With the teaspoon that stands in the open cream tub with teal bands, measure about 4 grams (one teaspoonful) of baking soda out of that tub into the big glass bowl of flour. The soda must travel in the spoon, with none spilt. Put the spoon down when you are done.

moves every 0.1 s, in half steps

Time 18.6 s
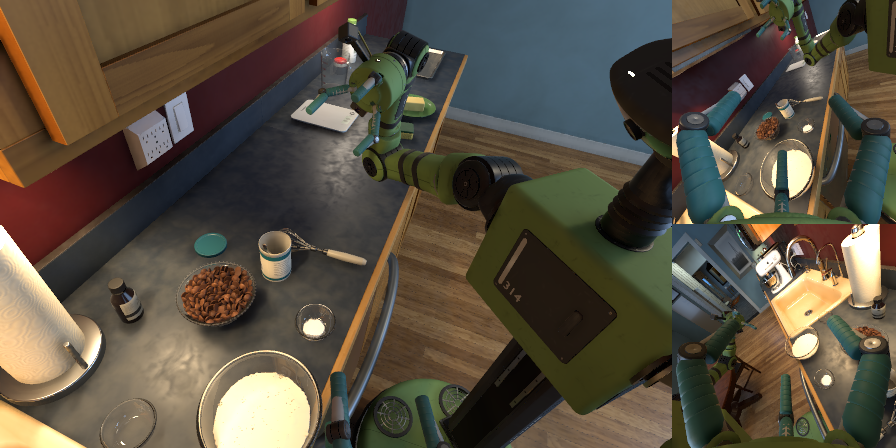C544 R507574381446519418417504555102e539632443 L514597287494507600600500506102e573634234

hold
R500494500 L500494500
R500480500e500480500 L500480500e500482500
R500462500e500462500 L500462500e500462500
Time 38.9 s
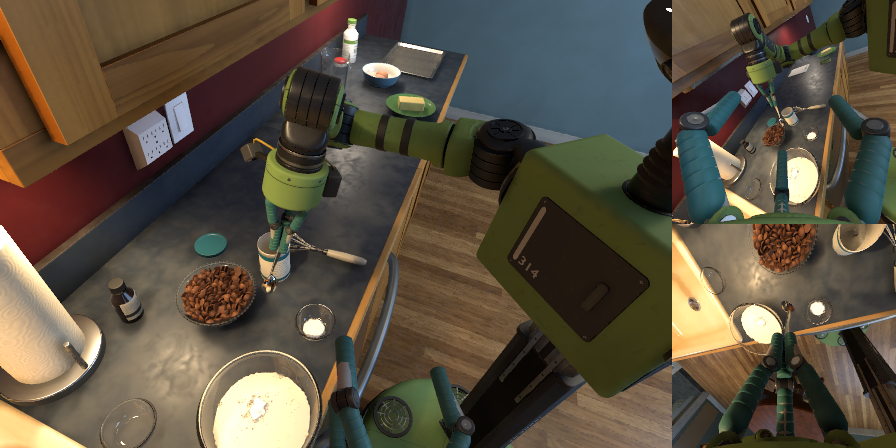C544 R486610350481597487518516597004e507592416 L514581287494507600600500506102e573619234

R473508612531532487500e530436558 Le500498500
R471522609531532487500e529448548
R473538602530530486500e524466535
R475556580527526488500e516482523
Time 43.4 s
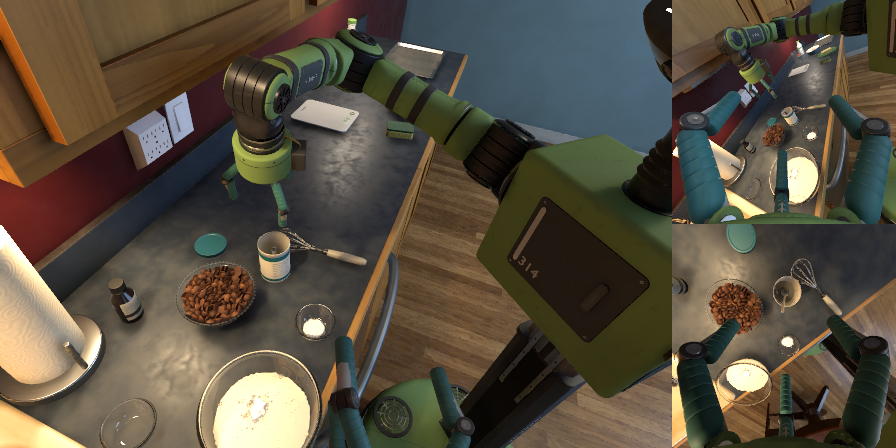C544 R478609375498597524549480585102e512567422 L513582287494507600600500506102e573619234

done
